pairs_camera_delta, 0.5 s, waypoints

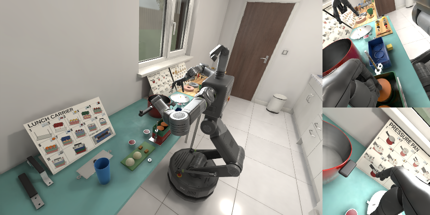R 163 -177 1434, -9 85 51, -84 -34 43, 96, tips 16 -12 123, 24 105 125, 6 106 125, -10 40 66, -21 39 59. L 53 86 1134, 16 88 45, -30 48 -82, 0, tips 21 -44 80, 18 -46 124, 6 -44 75, -10 -40 66, -22 -39 60. Base. Camera 764, 9 -85 -51

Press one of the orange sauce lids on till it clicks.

R: position x=+0 y=+0 z=+1 thumb thumb_x=+0 thumb_y=+0 thumb_z=+0 index index_x=+0 index_y=+1 index_z=+0 middle middle_x=+0 middle_y=+0 middle_z=+0 ring ring_x=+0 ring_y=+0 ring_z=+0 little little_x=+1 little_y=+0 little_z=+0 | L: position x=-3 y=-15 z=-12 rotation rx=+0.0 ry=+0.0 rz=+0.1 thumb thumb_x=+0 thumb_y=+0 thumb_z=+0 index index_x=-1 index_y=-8 index_z=+2 middle middle_x=+0 middle_y=+1 middle_z=+0 ring ring_x=+0 ring_y=+0 ring_z=+0 little little_x=+0 little_y=+0 little_z=+0 | base forward=+0 left=+0 turn_left=+0.0
